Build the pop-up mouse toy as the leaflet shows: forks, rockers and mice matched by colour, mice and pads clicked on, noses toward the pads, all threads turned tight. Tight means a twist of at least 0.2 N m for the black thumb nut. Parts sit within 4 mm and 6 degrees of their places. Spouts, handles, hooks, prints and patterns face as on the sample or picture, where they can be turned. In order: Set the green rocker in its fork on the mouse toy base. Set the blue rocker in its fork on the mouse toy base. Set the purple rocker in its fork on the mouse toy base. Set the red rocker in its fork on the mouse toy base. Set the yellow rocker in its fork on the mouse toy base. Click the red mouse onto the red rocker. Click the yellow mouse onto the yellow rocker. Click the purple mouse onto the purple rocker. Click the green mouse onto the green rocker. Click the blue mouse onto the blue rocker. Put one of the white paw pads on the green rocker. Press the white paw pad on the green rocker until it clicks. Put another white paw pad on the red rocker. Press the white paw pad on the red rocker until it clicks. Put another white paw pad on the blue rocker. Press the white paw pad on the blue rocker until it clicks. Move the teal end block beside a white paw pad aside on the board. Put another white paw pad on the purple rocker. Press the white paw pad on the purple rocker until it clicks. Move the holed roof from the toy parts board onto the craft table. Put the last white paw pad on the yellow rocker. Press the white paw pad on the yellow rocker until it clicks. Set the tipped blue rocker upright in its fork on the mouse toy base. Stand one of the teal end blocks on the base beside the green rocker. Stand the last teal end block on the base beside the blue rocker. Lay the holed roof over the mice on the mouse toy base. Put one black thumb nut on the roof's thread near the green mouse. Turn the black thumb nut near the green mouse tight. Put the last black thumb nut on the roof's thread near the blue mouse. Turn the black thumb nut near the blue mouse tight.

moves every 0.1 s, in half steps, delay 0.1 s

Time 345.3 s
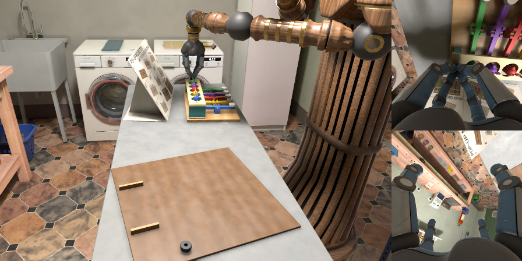C528 R447497567445582483525497403195t500390679i609500679m500609679r391500679e563491532 L496620646500600500576500435006t500513680i512500679m500487679r487501679e542543553

L504510498500596500500i499500499e500508504
L504510498500596500500r502498499
L504510498500594500500
L504510498498594501500
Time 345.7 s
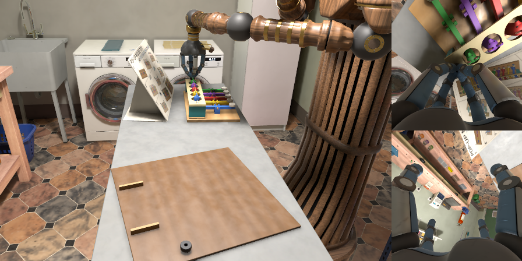C528 R447497567445582483525497403195t500390679i609500679m500609679r391500679e563491532 L496620646500600501515501401006t500513680i512500679m500488679r488501679e542543552

L504508498498596501500i498500500e503506505
L504508498500596500500r501499500e501506506
L504508498500596500500r500499500e500504504
L504508498500594500500
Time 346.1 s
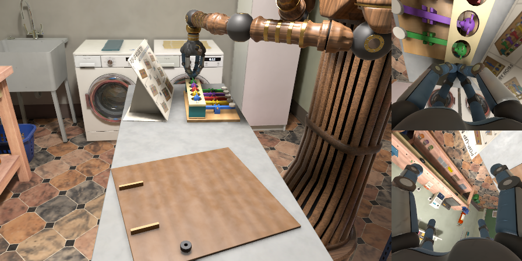C528 R447497567445582483525497403195t500390679i609500679m500609679r391500679e563491532 L496620646500600500446500416006t500513680i512500679m500488679r488501679e542544553

L504510498500594500500
L504510498500584500500
L504510498498548501500
hold
